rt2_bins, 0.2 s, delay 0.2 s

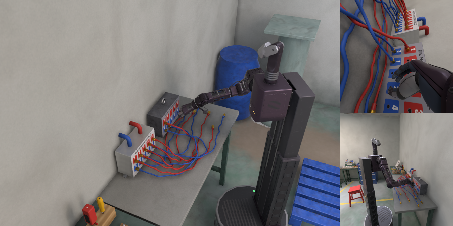R 456 -386 87, 33 -46 -82, 88 47 9, 22, tips 13 22 105, 20 57 106, 5 57 105, -8 34 56, -18 33 49. Base. Camera 683 1366 1508, -6 -78 -62, -99 10 -3

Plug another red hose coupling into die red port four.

0 115 113 127 136 128 101 184 128 128 128 128 128 128 128 128 128 128 128 128 128 128 128 128 128 128
